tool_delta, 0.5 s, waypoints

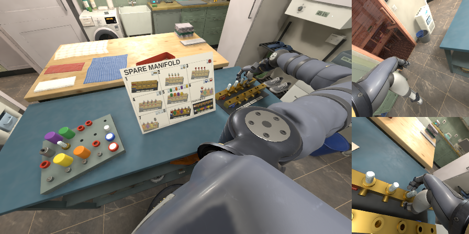R 415 453 622, 0 100 0, -34 0 94, 38, tips 15 20 125, 24 73 125, 6 74 125, -9 40 66, -21 39 60. L -568 282 -297, 0 100 0, 96 0 -27, 96, tips 15 12 123, 21 -106 124, 4 -106 125, -13 -107 122, -28 -104 102. Base. Head -45 52. Camera 521, 0 79 61, 100 0 0

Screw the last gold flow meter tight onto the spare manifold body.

R506499459499500471501t500500500i500501500m500500500l500501499 L500500500 B500500500
